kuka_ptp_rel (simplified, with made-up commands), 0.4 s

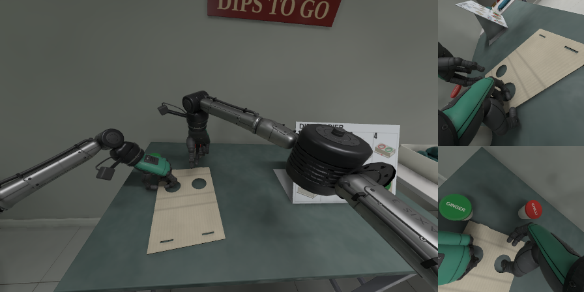R joints 110 9 -88 50 85 -89 53, 651 -28 830, -49 11 -87, 85 -17 -50, 40, tips 15 19 124, 24 75 125, 6 74 125, -10 41 66, -22 39 60. L joints 84 35 -63 79 96 -73 -53, 602 82 768, 4 0 -100, -3 100 0, 9, tips 18 -30 107, 19 -62 108, 6 -45 63, -10 -42 56, -22 -42 51. Torso joints 119. Base. Camera 228 -19 1169, 82 -20 -53, -19 -98 6

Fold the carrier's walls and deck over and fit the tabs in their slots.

R: PTP_REL {A1 -1.03, A2 -3.02, A3 -0.14, A4 -3.40, A5 -0.65, A6 1.01, A7 -0.32}
R: GRIP(40.7)
L: PTP_REL {A1 0.10, A2 -0.33, A3 0.91, A4 -2.17, A5 3.39, A6 -6.26, A7 -11.05}
L: GRIP(0.0)
